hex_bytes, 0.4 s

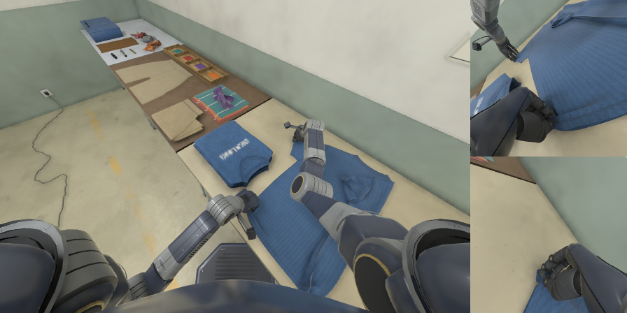R 346 667 588, 0 100 1, 32 -1 95, 0, tips 15 45 121, 27 51 124, 4 53 125, -12 49 122, -28 50 109. L 58 665 203, 1 100 1, -76 2 -65, 0, tips 15 -46 122, 22 -55 127, 5 -45 123, -13 -47 121, -28 -49 109. Base. Head 0 54. Camera 1482, 0 81 58, 100 0 0

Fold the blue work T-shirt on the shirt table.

7B07CE6537C5880806FFF8008008008008008008008008008008008008008008008327FB74E7DD76680AFFF8008008008008008008018077F4800800800800800800800800800800800
